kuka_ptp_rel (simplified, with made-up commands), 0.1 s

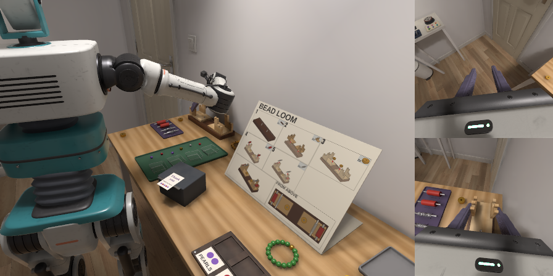R joints 6 66 -3 77 -87 52 -40, 542 -539 77, 65 23 -72, 33 -94 -1, 69. L joints 120 72 -103 127 -106 65 49, 516 262 314, 69 -14 -71, -20 -98 0, 46. Torso joints 401. Camera -737 -292 586, 86 -19 -47, -23 -97 -2

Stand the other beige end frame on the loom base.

R: PTP_REL {A1 0.16, A2 -0.23, A3 -0.25, A4 -0.15, A5 -0.13, A6 -0.13, A7 -0.10}
R: GRIP(57.5)
